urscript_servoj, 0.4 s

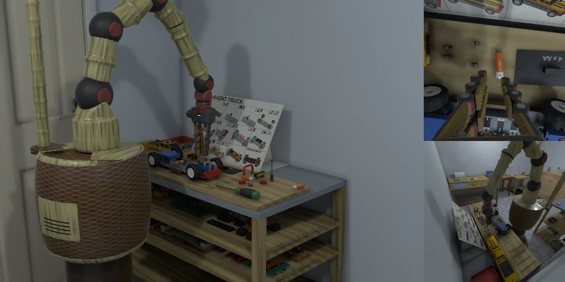R joints 18 16 36 98 3 31 -11, 515 -150 84, -1 3 -100, -17 -99 -3, 22. Torso joints 250. Camera -1469 -1260 697, 85 46 -25, 47 -88 -1
servoj([0.3157, 0.2772, 0.6311, 1.7085, 0.0533, 0.5356, -0.1937])
rq_move(212)
set_torso([0.250])

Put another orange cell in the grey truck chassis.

servoj([0.3134, 0.3210, 0.6233, 1.6602, -0.0003, 0.5377, -0.1740])
